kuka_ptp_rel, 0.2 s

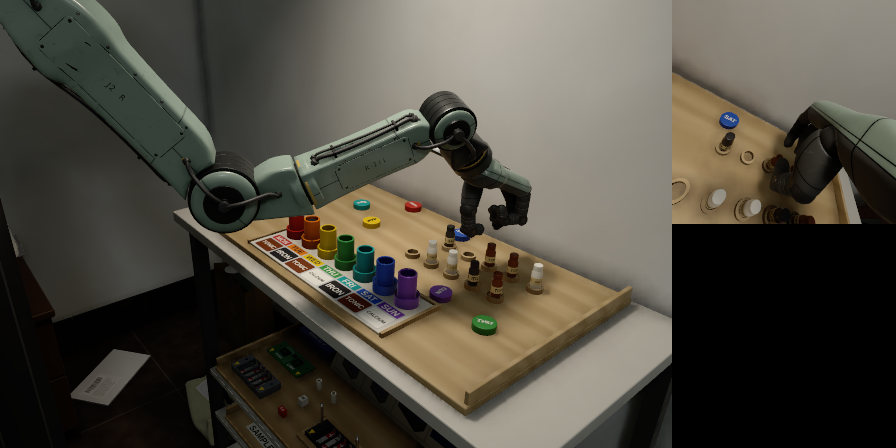R joints -9 30 82 13 -75 -18, 746 174 85, 3 3 -100, 88 48 4, 11, tips 22 35 128, 23 78 130, 7 53 90, -14 49 80. Torso joints 613. Base. Camera 485 -733 528, -1 90 -43, 100 1 0

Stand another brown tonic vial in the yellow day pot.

PTP_REL {A1 0.33, A2 0.97, A3 -2.74, A4 0.34, A5 1.65, A6 -0.73}
GRIP(11.7)
